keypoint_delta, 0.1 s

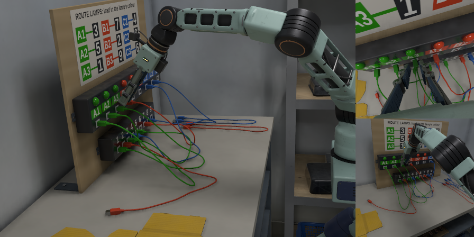R -180 332 1235, -57 81 15, 26 0 97, 27. Base. Camera 570, -2 32 95, 100 7 0

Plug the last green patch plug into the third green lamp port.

R516485470490492503490492503 B500500500
